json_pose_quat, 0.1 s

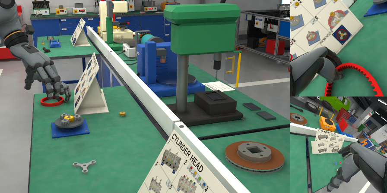R 480 -296 1255, 0 0 -100, 87 -50 0, 96, tips 17 -13 122, 29 106 123, 6 107 125, -18 107 121. L 281 733 837, 0 -1 -100, -100 6 0, 22, tips 17 -28 124, 25 -67 124, 6 -66 125, -14 -66 121. Base. Camera 756 -1211 1559, 2 94 -34, 100 -2 -1
{"right": {"position": [0.480, -0.296, 1.255], "rotation": [0.002, 0.865, 0.501, -0.001], "gripper": 0.096, "thumb": [0.017, -0.013, 0.122], "index": [0.029, 0.106, 0.123], "middle": [0.006, 0.107, 0.125], "ring": [-0.018, 0.107, 0.121]}, "left": {"position": [0.281, 0.733, 0.837], "rotation": [0.004, 0.685, -0.729, 0.001], "gripper": 0.022, "thumb": [0.017, -0.028, 0.124], "index": [0.025, -0.067, 0.124], "middle": [0.006, -0.066, 0.125], "ring": [-0.014, -0.066, 0.121]}, "base": [0.000, 0.000, 0.000]}

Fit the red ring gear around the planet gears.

{"right": {"rotation": [0.002, 0.866, 0.500, -0.001]}, "left": {"position": [0.282, 0.733, 0.837], "gripper": 0.015, "thumb": [0.017, -0.031, 0.124], "index": [0.025, -0.063, 0.124], "middle": [0.006, -0.062, 0.125], "ring": [-0.014, -0.062, 0.121]}}
